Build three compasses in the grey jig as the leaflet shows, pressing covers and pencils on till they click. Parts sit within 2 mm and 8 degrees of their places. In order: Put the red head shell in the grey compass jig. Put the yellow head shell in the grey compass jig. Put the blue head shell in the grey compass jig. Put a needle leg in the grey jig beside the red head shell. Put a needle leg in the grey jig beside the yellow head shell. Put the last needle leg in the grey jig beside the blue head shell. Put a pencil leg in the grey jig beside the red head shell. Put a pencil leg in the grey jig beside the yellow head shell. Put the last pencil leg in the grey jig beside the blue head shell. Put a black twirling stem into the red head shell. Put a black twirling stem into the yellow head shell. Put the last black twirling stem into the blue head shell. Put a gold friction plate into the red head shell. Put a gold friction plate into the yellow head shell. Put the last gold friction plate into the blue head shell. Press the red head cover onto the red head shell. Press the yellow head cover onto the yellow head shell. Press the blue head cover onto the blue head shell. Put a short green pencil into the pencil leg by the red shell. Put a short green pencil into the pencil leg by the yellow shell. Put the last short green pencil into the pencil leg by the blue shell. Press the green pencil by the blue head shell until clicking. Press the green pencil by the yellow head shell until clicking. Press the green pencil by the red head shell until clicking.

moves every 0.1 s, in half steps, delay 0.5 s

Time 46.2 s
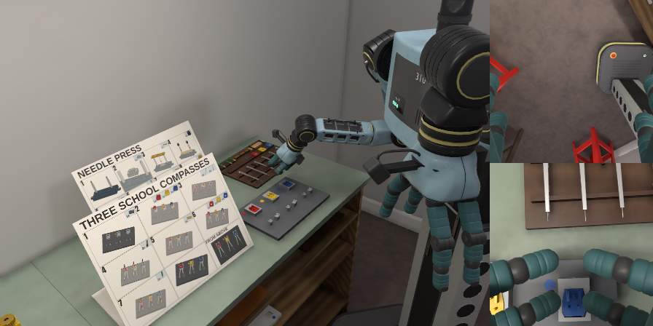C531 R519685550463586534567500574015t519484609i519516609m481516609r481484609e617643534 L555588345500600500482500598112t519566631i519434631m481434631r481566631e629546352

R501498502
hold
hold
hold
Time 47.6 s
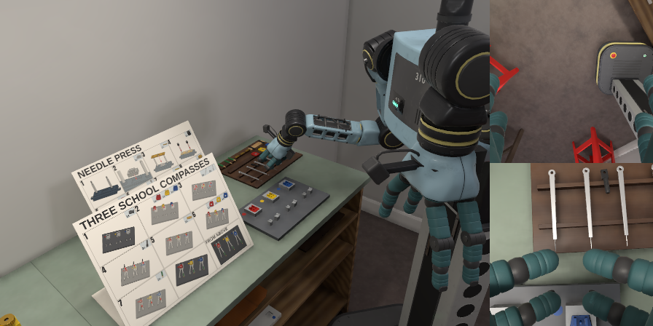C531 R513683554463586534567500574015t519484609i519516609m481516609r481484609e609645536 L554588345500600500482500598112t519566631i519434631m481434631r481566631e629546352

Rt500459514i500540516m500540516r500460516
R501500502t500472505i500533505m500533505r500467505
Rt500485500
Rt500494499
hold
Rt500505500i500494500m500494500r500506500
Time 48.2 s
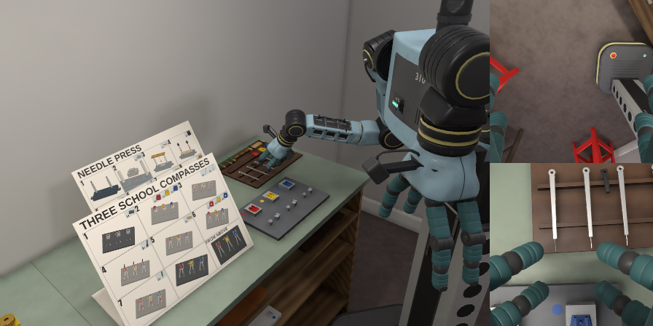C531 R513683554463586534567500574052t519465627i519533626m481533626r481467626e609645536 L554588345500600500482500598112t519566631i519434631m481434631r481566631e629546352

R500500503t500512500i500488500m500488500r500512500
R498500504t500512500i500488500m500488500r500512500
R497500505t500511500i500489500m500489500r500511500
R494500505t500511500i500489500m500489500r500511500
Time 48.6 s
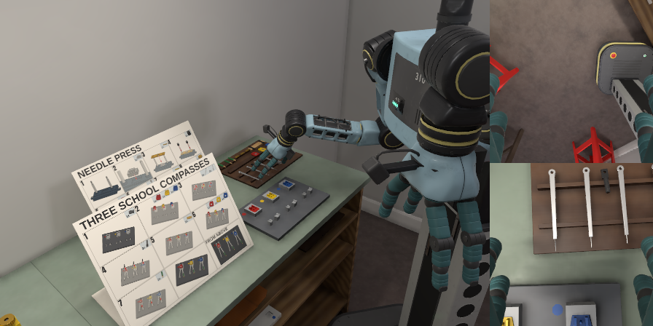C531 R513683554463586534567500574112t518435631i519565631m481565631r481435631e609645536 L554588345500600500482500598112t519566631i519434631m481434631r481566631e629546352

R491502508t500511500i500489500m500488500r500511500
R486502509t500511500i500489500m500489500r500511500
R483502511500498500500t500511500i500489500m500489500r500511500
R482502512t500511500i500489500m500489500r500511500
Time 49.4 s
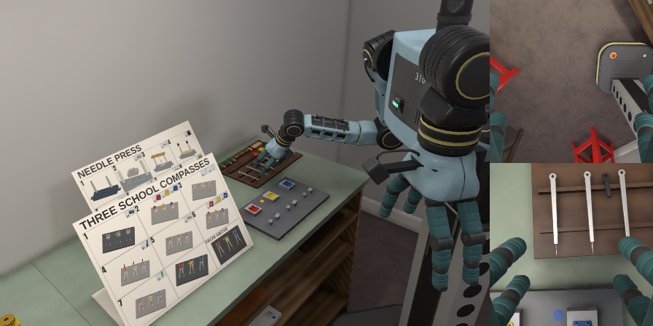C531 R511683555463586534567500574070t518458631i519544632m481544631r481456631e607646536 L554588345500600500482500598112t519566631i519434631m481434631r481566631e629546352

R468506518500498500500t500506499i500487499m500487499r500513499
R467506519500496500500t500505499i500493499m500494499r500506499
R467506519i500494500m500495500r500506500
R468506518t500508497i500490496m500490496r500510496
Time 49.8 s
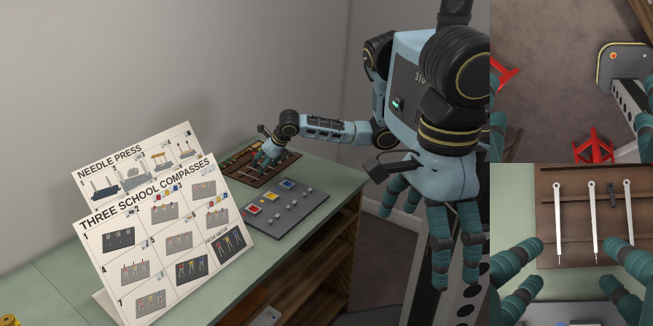C531 R508684556463587533566500575044t519472632i519532632m481531631r481468632e604646537 L554588345500600500482500598112t519566631i519434631m481434631r481566631e629546352

R473508517t500501500i500498500m500498500r500503500
R474510516500498500500t500508497i500486494m500486494r500514494
R476510515t500498501i500501501m500501501r500499501
R477510513t500497502i500503502m500504502r500496502
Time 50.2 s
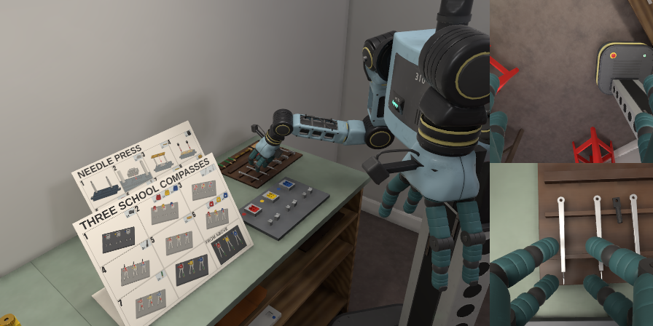C531 R502685559463587533565499576019t519483631i519518631m481518631r481482631e599647539 L554588345500600500482500598112t519566631i519434631m481434631r481566631e629546352

R482512512498498501500i500507503r500493503
R485512510
R486512509
R489512509
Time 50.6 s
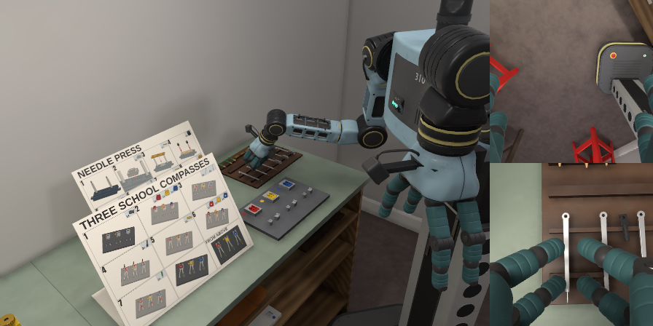C531 R497686562462587532564499576008t519488630i519512629m481511629r481489629e594647541 L554588345500600500482500598112t519566631i519434631m481434631r481566631e629546352

R491510508
R492510506
R494508505
hold
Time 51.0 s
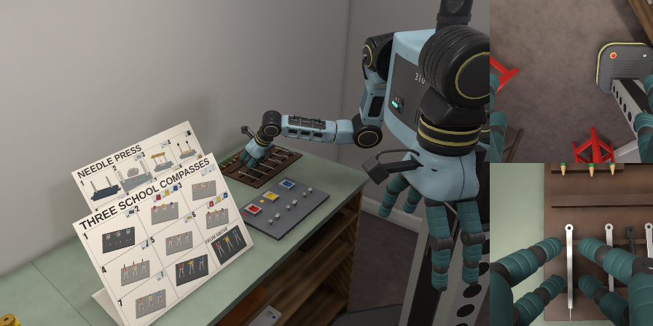C531 R494688564462587532564500577013t519485631i519514631m481514631r481486631e591646541 L554588345500600500482500598112t519566631i519434631m481434631r481566631e629546352

R500506503
R500504503500498500500
hold
hold
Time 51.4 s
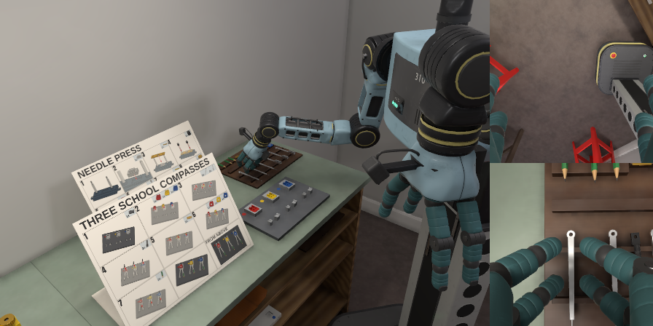C531 R492690565462587531564500577013t519485631i519515631m481515631r481485631e589646541 L554588345500600500482500598112t519566631i519434631m481434631r481566631e630546352

hold
R501510502
R501520502
R501526502
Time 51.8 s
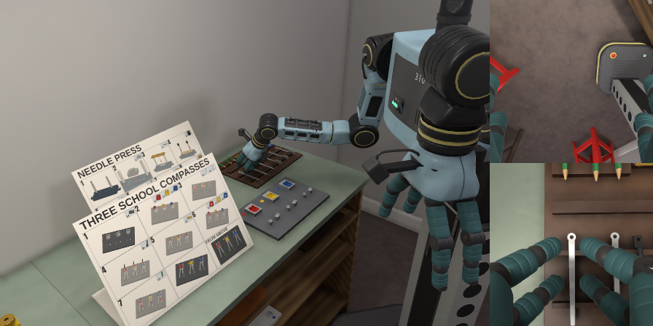C531 R491691565461587531563500577014t519485631i519515631m481515631r481485631e589646541 L554588345500600500482500598112t519566631i519434631m481434631r481566631e629546352

R501524502
R503518500
R503514500
hold
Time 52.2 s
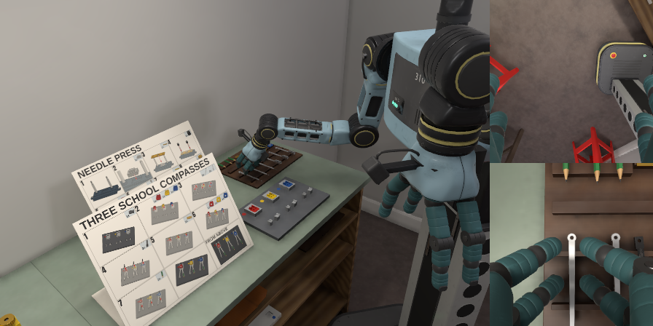C531 R491692565461587531563500578014t519485631i519515631m481515631r481485631e589646542 L554588345500600500482500598112t519566631i519434631m481434631r481566631e629546352

hold
hold
R501500502t500506500i500495500m500495500r500505500
Re501498507
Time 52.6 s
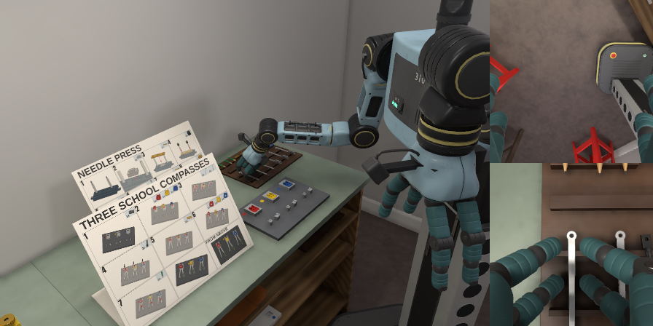C531 R491696565461587531563500578014t519485631i519515631m481515631r481485631e588646541 L554588345500600500482500598112t519566631i519434631m481434631r481566631e629546352

Rt500506500i500495500m500495500
Rt500506500i500495500m500495500r500505500
Rt500506500i500495500m500495500r500505500
Ri500495500m500499500r500500499
Rt500502498i500497498m500496498r500504498
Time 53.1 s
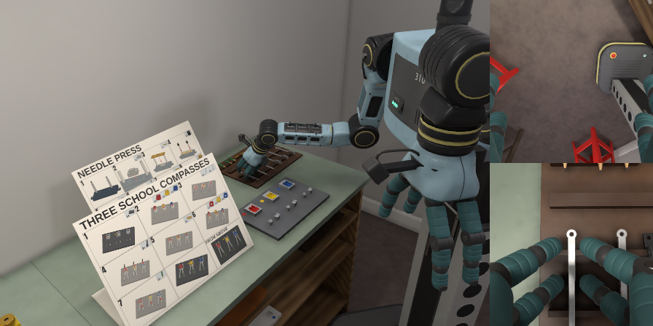C531 R491697565461587531563500578012t519486632i519514631m481514631r481486631e589646541 L554588345500600500482500598112t519566631i519434631m481434631r481566631e629546352

R501494502t500503497i500496497m500494497r500506497
R501486502t500503498r500506498
R502472499i500496498
R502462496
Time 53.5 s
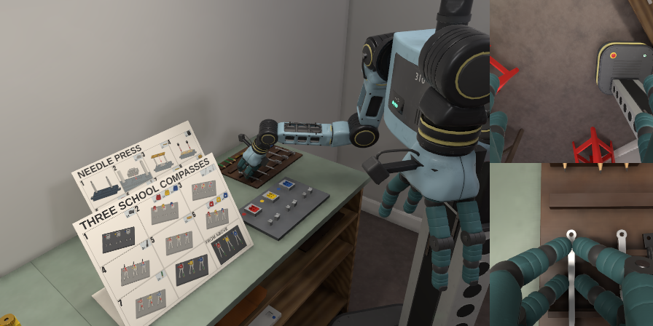C531 R491697565461587531563500578000t518494632i519508631m481510632r481490632e589646542 L554588345500600500482500598112t519566631i519434631m481434631r481566631e629546352

R504460489
R506464482
R506476485
hold
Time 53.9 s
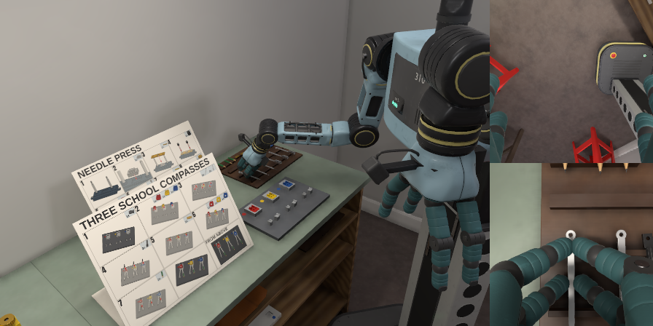C531 R491696565461587531563500578000t518495631i519508630m481509631r481490631e589646542 L554588345500600500482500598112t519566631i519434631m481434631r481566631e629546352

hold
hold
hold
R504492489500502500500
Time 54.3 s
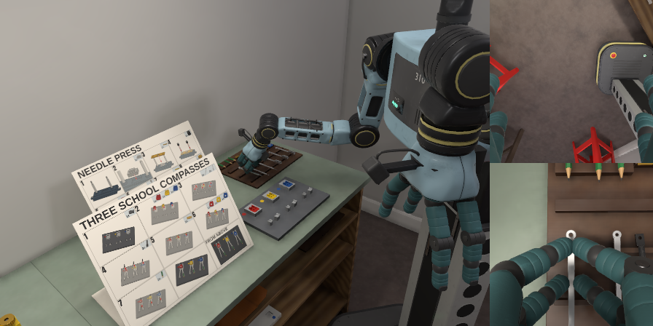C531 R491690564461587531563500578000t518495631i519508630m481509631r481490631e589646541 L554588345500600500482500598112t519566631i519434631m481434631r481566631e629546352

R507486477t500502499i500497499
R511482447500504500500
R516484422500508500500e509508464
R522488394500510500500e509508451
R525494379500512500500e510508440
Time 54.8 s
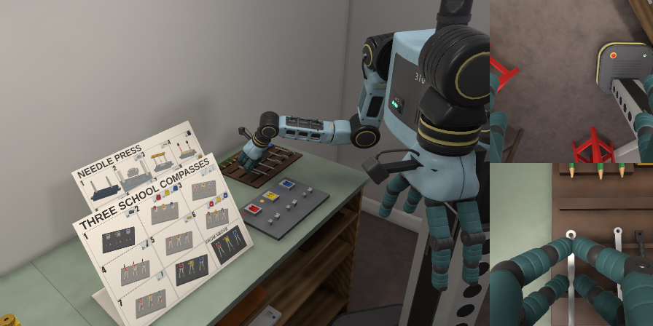C531 R492688562461587531563500578000t518495631i519508630m481509631r481490631e589646541 L554588345500600500482500598112t519566631i519434631m481434631r481566631e629546352

R526496370500512500500e510506433
R525498366500512500500e507502430
R525498366500512500500e504500429
R525500366500512500500e502496429
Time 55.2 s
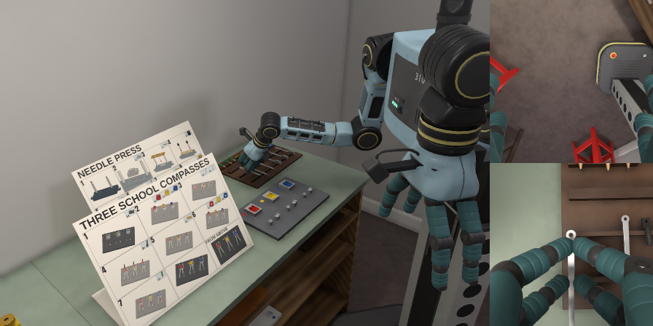C531 R493686556462587532564500577000t518495631i519508631m481509631r481490631e590647537 L554588345500600500482500598112t519566631i519434631m481434631r481566631e629546352

R526504370500512500500e500494430
R524508375498510501500e498492437
R522514391498508501500e493494454
R518520411497508500500e487496475
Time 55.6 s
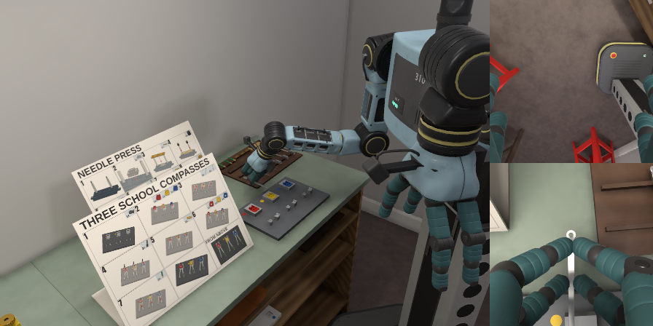C531 R497686536464587535569500572000t518495631i519508631m481509631r481490631e592648528 L554588345500600500482500598112t519566631i519434631m481434631r481566631e629546352

R515524439e487498487
R511524463499504498500e489498493
R506518482
hold
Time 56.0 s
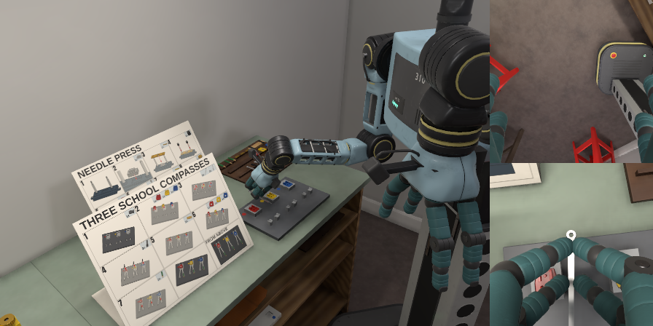C531 R501686514466586538574500567000t518495631i519508631m481509631r481490631e592647516 L554588345500600500482500598112t519566631i519434631m481434631r481566631e629545352

hold
hold
hold
R500502503
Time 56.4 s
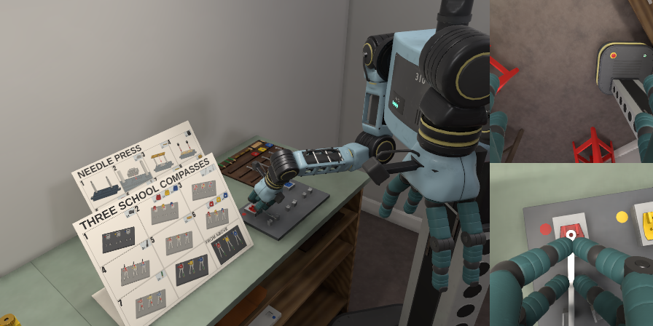C531 R503690502468587538576500565000t518495631i519508631m481509631r481490631e590647513 L554588345500600500482500598112t519566631i519434631m481434631r481566631e630546352

R500506503
R500510503
R500512503
R500512503
R501510502
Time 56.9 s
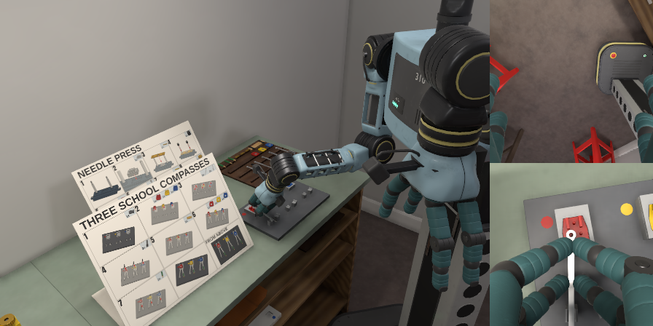C531 R503691501468587538577500564000t518495631i519508631m481509631r481490631e590647513 L554588345500600500482500598112t519566631i519434631m481434631r481566631e630545352

Rt500499499i500499499m500497498r500503498
Rt500495500i500503500m500501499r500499499
Rt500492501i500506501m500504500r500496500
Rt500493501i500506501m500504500
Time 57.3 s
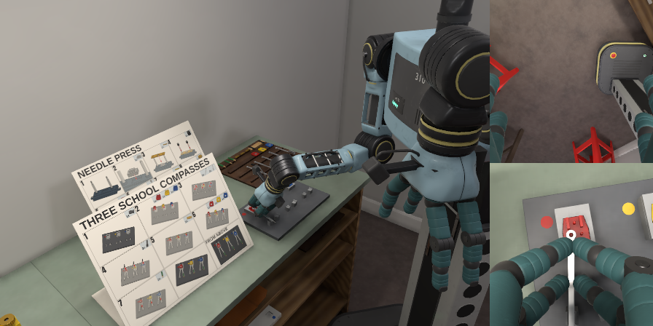C531 R503692501468587538577500564000t518495631i519508631m481509631r481490631e590647513 L554588345500600500482500598112t519566631i519434631m481434631r481566631e630545352

Rt500496500
Ri500502500
hold
hold
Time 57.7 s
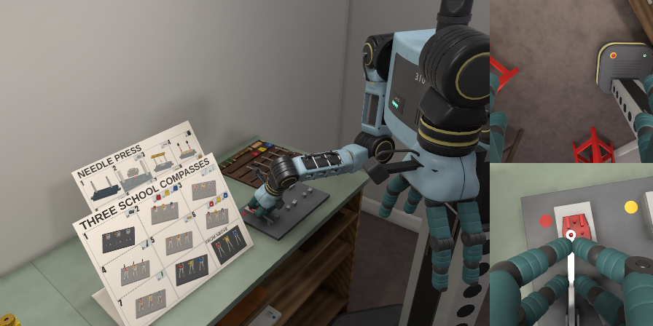C531 R503694501468587538577500564000t518493630i519508630m481510631r481490631e590647513 L554588345500600500482500598112t519566631i519434631m481434631r481566631e630545352

R503486503
R501470507500498500500
R498458533
R496454565500494500500t500499500i500501500m500501500r500498500
R495466602500492500500e513508554
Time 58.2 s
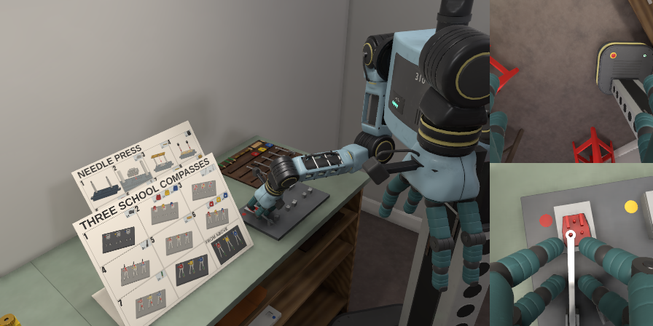C531 R503694501468587538577500564011t519486631i519514631m481514631r481487631e590647513 L554588345500600500482500598112t519566631i519434631m481434631r481566631e630545352

R494478626501492502500t500499500e516508570
R493490640501490502500m500501500e516506577
R491494644501490502500e516502577
R492496646500490500500e515498578
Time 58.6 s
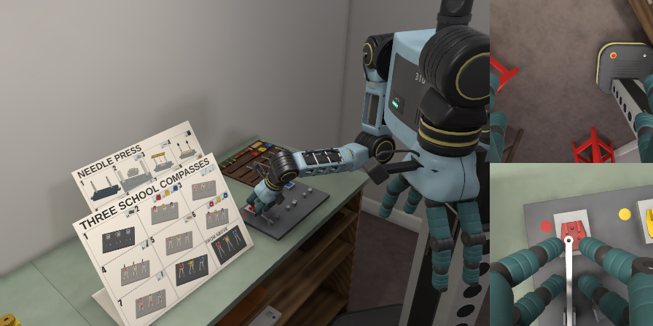C531 R503689503468587538576500565011t519486631i519514631m481514631r481487631e590647513 L554588345500600500482500598112t519566631i519434631m481434631r481566631e630545352

R492498646500490500500e514494577
R492498646500490500500e511490576
R492498646501490502500e508488573
R493500643501490502500e507484572
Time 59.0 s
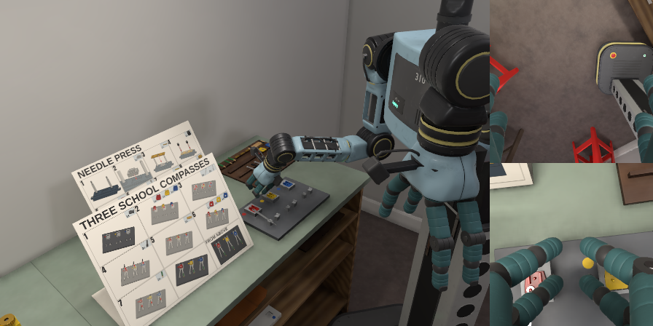C531 R502686523466587536573500569013t519485631i519515631m481515631r481485631e593648523 L554588345500600500482500598112t519566631i519434631m481434631r481566631e630546352

R494506639501490502500
R495516623500492500500
R495522602500494500500
R497526572501496502500
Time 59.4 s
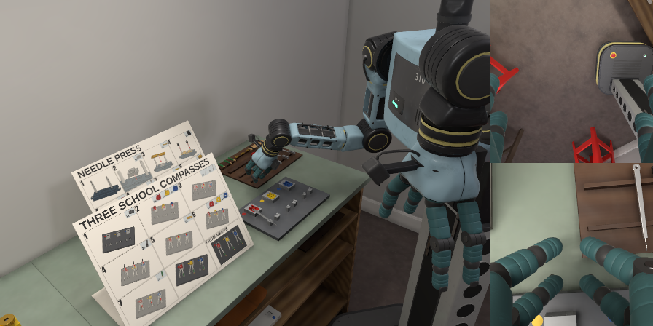C531 R500686545464587534568500573013t519485631i519515631m481515631r481485631e595647535 L554588345500600500482500598112t519566631i519434631m481434631r481566631e629546352

R499524547501496502500
R502518524
hold
hold
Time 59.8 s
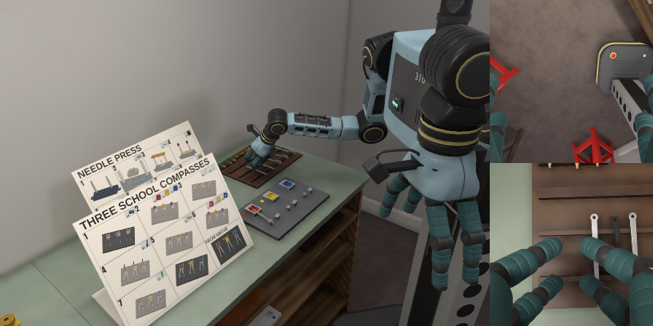C531 R499687567462587532564500576013t519485631i519515631m481515631r481485631e596645546 L554588345500600500482500598112t519566631i519434631m481434631r481566631e629546352

hold
hold
R501510502
R501520502
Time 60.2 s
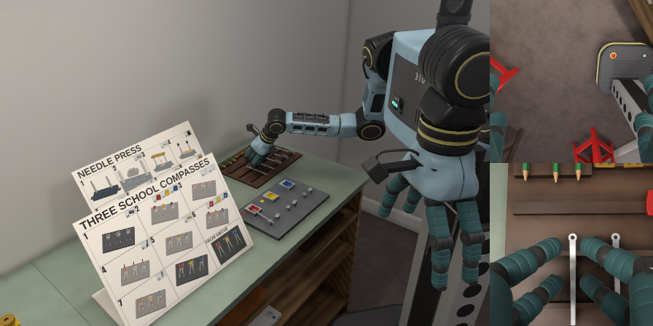C531 R498691574461587531563500578013t519485631i519515631m481515631r481485631e596644549 L554588345500600500482500598112t519566631i519434631m481434631r481566631e629546352

R501526502
R500524500
R500520500e498500501
R503514500e498500504
R503508500
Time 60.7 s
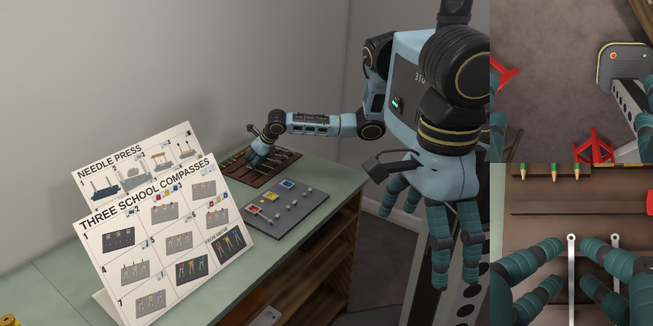C531 R499692574461587532563500578013t519485631i519515631m481515631r481485631e596644549 L554588345500600500482500598112t519566631i519434631m481434631r481566631e629546352

hold
hold
R501500502t500504500i500495500m500495500r500505500
hold
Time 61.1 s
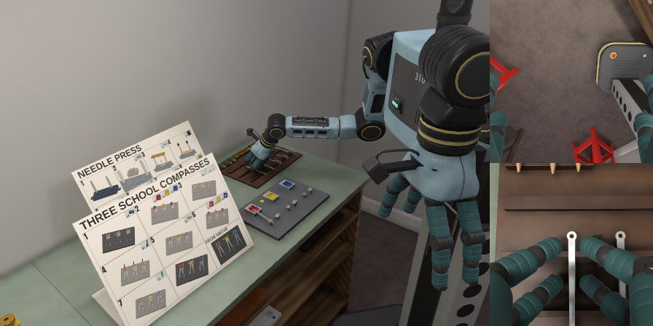C531 R498696574461587532563500578013t519485631i519515631m481515631r481485631e596644549 L554588345500600500482500598112t519566631i519434631m481434631r481566631e629546352

Rt500504500i500495500r500505500
Rt500505500i500495500m500495500r500505500
Ri500495500m500495500r500505500
Rt500505500i500495500m500498500r500506500
R501500502t500501500i500499499m500498499r500503499
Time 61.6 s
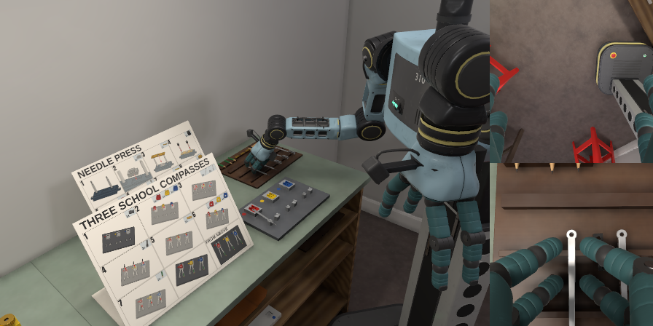C531 R498697574461587532563500578012t519486631i519514631m481514631r481485631e596644549 L554588345500600500482500598112t519566631i519434631m481434631r481566631e629546352

R501494502t500503498i500495497m500493497r500508496
R501488502t500504498i500493496m500491496r500509495
R503474500t500504498m500491496
R505462496t500501500i500497499m500494498r500505498
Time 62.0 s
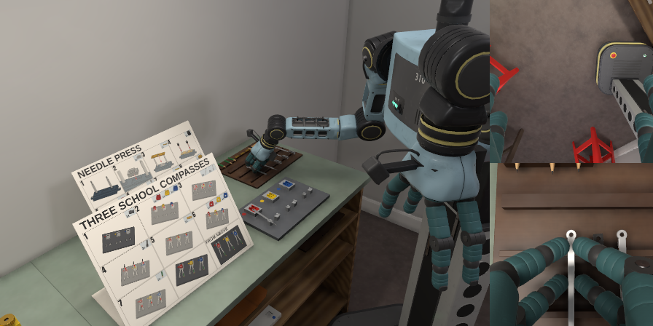C531 R498697574461587532563500578000t518492631i519508631m481510631r481490632e596644549 L554588345500600500482500598112t519566631i519434631m481434631r481566631e629546352

R507458489t500501499
R509462482
R506476485
hold
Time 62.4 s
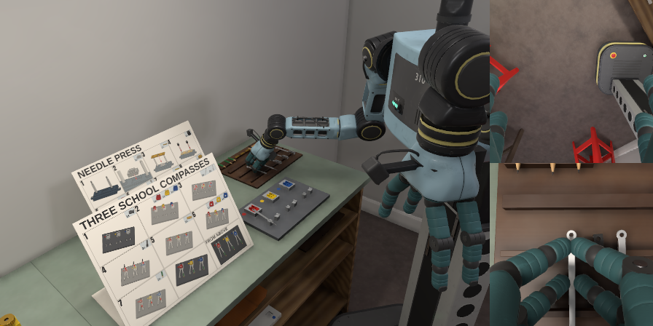C531 R498696574461587532563500578000t518493630i519506630m481510631r481491631e596644549 L554588345500600500482500598112t519566631i519434631m481434631r481566631e629546352

hold
hold
R503498500
hold
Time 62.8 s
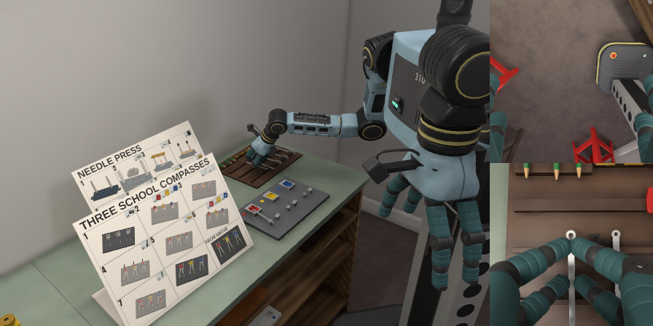C531 R499690573461587532563500578000t518493630i519506630m481509632r481491631e597644549 L554588345500600500482500598112t519566631i519434631m481434631r481566631e629546352

hold
hold
R505492491500502500500
R510486474500504500500
R521482444500506500500e515506477
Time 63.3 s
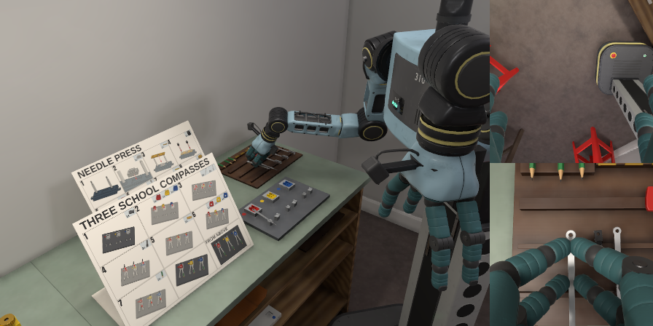C531 R499689572461587532563500578000t519493630i519506630m481509632r481491631e597644549 L554588345500600500482500598112t519566631i519434631m481434631r481566631e629546352

R531484415500510500500e522508464
R540488390500512500500e528510449
R545494375500514500500e529510438
R549498367500514500500e528510430
R549500364499514498500e527508429
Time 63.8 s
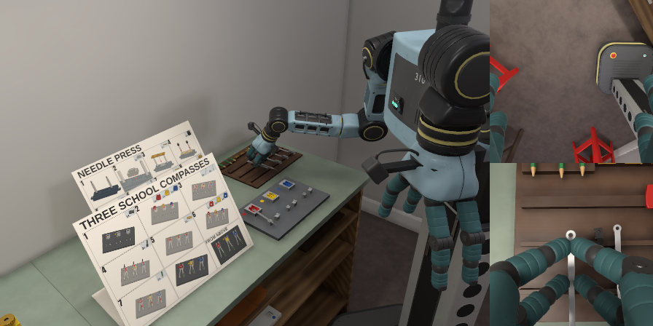C531 R500688570461587532563500577000t518493630i519506630m481509632r481491631e597644548 L554588345500600500482500598112t519566631i519434631m481434631r481566631e629546352

R548502366497514500500e524504429
R546506370498514501500e521502431
R541514386500512500500
R535522407500510500500
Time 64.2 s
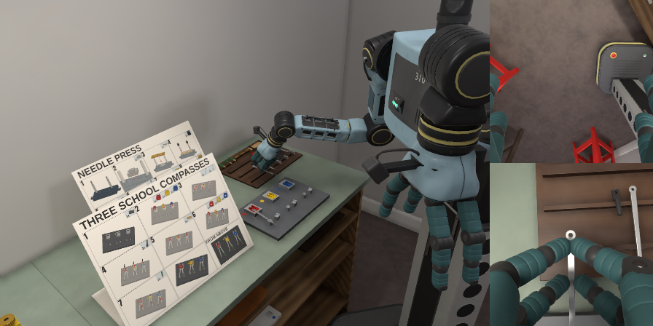C531 R505685555463586534568500574000t519493630i519506630m481509632r481491631e602646541 L555588345500600500482500598112t519566631i519434631m481434631r481566631e629546352

R525526433
R517526458
R511518478
R505510491
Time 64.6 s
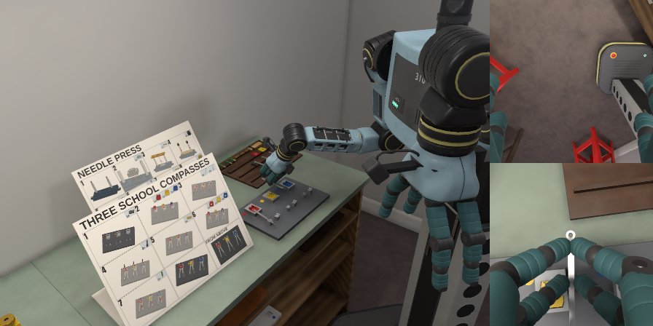C531 R513686533466586537573500568000t519493630i519506630m481509632r481491631e606647530 L554588345500600500482500598112t519566631i519434631m481434631r481566631e629546352

hold
hold
hold
R501502502500502500500
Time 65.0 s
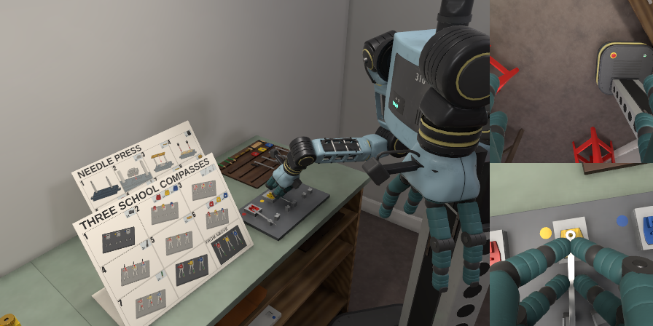C531 R517690520467586539576500565000t519493630i519506630m481509632r481491631e608646523 L554588345500600500482500598112t519566631i519434631m481434631r481566631e629546352

R501506502500504500500
R501510502
R501514502
R501514502
R501510502
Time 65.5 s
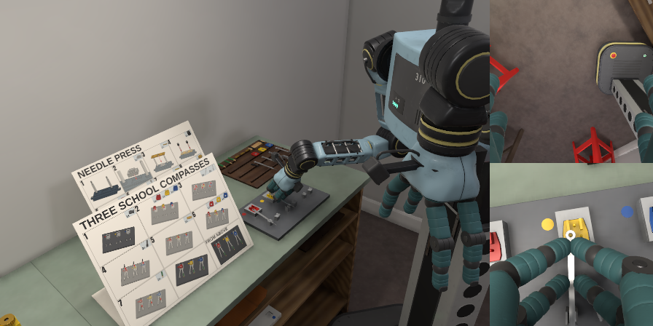C531 R518691519467586538576500565000t519493630i519506630m481509632r481491631e608646522 L554588345500600500482500598112t519566631i519434631m481434631r481566631e629546352

R501506502t500499500i500499499m500497498r500503498
Rt500496500i500504500m500501499r500499499
Rt500494501i500507501m500504500r500496500
Ri500507501m500504500r500496500
